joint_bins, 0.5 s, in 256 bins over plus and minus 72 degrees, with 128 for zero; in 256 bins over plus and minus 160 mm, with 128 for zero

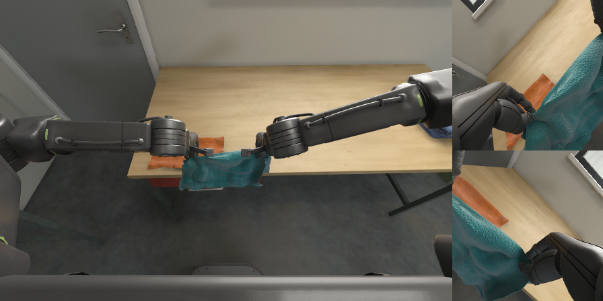R joints 105 37 -125 128 48 -65 103, 437 -100 978, -9 -1 -100, 99 5 -9, 0, tips 18 40 101, 17 52 106, 4 45 105, -10 40 102, -23 42 92. L joints 80 43 -97 128 43 -81 88, 436 100 977, -9 0 -100, -99 5 9, 0, tips 11 -43 100, 19 -49 106, 1 -47 106, -11 -40 102, -24 -42 92. Torso joints 789. Base. Head 0 54. Camera 121 3 1449, 58 0 -81, 0 -100 0

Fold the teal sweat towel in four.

128 128 128 129 128 127 129 0 128 128 128 128 128 128 128 128 128 128 128 128 128 128 128 128 129 128 130 128 127 129 0 128 128 128 128 128 128 128 128 128 128 128 128 128 128 128 128 129 127 128 128 128
